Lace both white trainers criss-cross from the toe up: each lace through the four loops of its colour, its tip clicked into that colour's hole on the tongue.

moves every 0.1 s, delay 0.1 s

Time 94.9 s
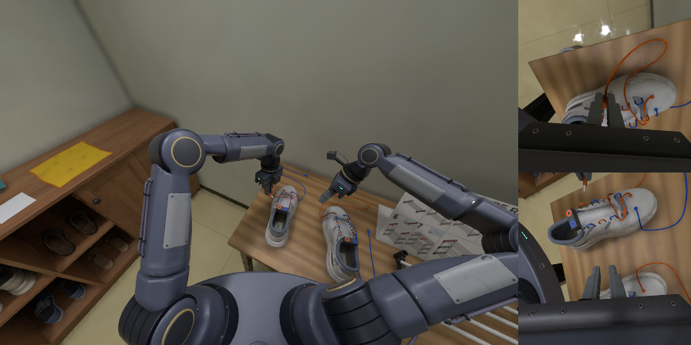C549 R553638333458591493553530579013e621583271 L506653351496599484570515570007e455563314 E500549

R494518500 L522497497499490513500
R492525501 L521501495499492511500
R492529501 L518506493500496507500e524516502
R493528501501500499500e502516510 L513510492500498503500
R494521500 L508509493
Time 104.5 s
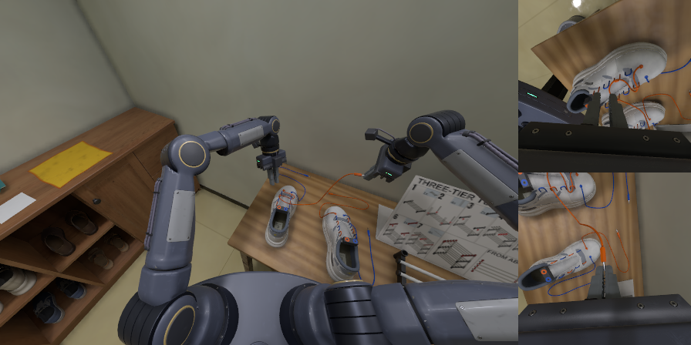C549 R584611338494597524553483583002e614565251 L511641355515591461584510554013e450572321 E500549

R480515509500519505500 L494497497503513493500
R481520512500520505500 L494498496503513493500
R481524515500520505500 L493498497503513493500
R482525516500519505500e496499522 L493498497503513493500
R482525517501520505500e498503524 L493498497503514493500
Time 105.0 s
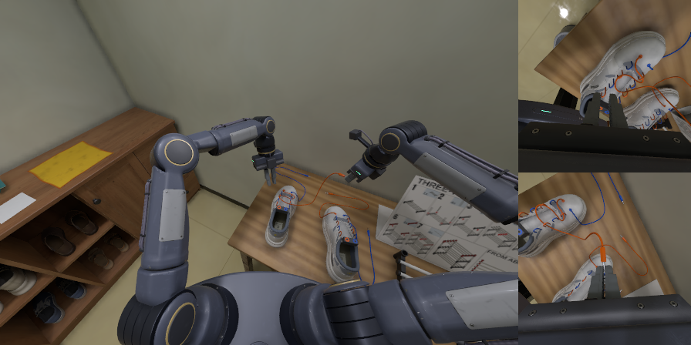C549 R574621344493597525580491559002e610560257 L508640353517591462594496533013e444571320 E500549

R483525516501520505500 L494498497504514493500
R483525515500520505500 L494497497504513493500
R483526513500519505500 L493497497504513494500
R485529508500519503500 L493498496503513494500
R487532503500520502500 L494498496503514493500
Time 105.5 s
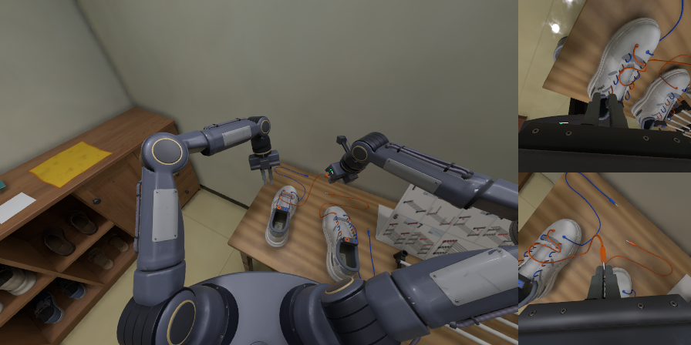C549 R565635352494596527596498528002e608562270 L505639352519591464598483509013e439570319 E500549

R489533498500521501500e495504520 L494498497504513493500
R490535494500521501500e495506520 L494497497504513493500
R491535491501520500500e495506521 L493497497504514494500
R490535490501518500500e494507522 L493498497504514494500
R489536486502515500500e495509522 L494498497504513494500
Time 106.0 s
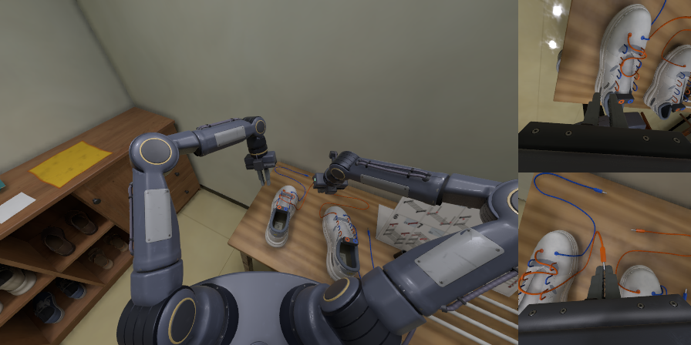C549 R560652352502596528600500493002e605564280 L502638351521591465595472484013e434570319 E500549

R489536481503511499500e496511520 L494498497504513494500
R489536477503508499500e498513520 L494497497504513493500
R488536476503506499500e499519522 L494498496504513493500
R489533478503504500500 L494498497504513494500
R491528480503503500500 L494498497505514494500
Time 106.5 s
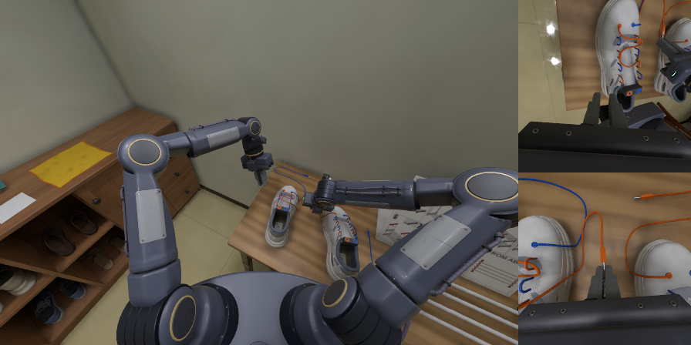C549 R555672343509594532597500474002e603570291 L500638350523591466584463460013e429570318 E500549

R494520486502502500500 L494498497504514494500
R496514490 L494498497504513494500
R497509493 L494498497504513494500
R498505496500501500526 L494497496505514494500
R499502498 L493497497505513494500
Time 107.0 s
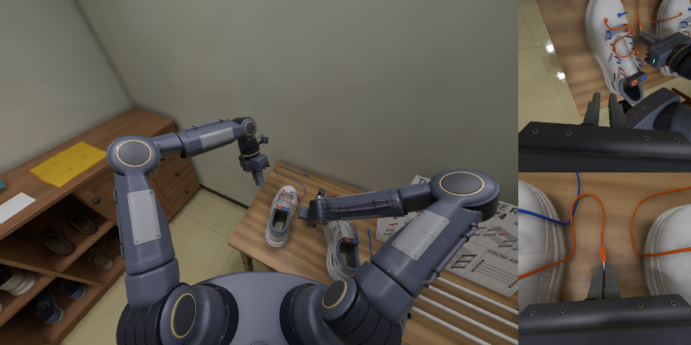C549 R552682336510593534596501471002e604578298 L497637349525591467567459438013e424570317 E500549

R500500499 L493498497505513494500
R500496499 L494498497505513494500
R500492500498500500500 L494498497505514494500
R501491502494500501500 L494498496505514494500e490506500
R502492505489500503500 L494498497505513494500
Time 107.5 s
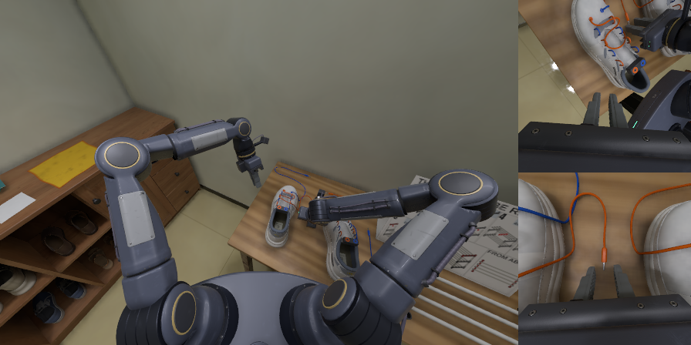C549 R552682335510594533595500470028e604577298 L494636348527591469545460420013e419571315 E500549

R502494507485500505500 L494498497505513494500
R502495508483500505500 L494497497505514495500
R502496508483500505500 L494498497505513495500
R502496507483499506500 L495498497505513495500
R502496507482499506500 L494498497505513495500
